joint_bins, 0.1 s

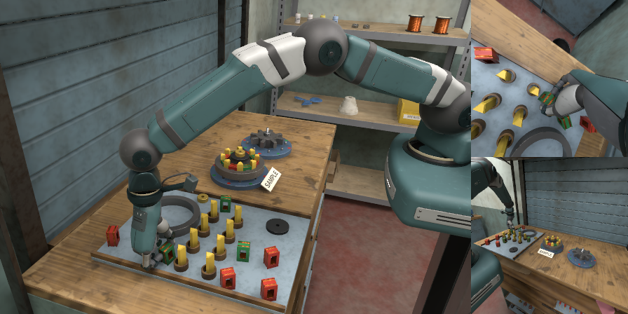R joints -32 62 63 55 -44, 575 302 43, -14 -58 -80, 20 78 -60, 5, tips 17 38 124, 17 73 108, 6 44 74. Torso joints 656. Base. Camera 270 846 571, 25 -85 -46, -95 -30 3

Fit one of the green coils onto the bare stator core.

128 128 128 128 128 0 128 128 128 128 128 128 128 128 128 128 128 128 128
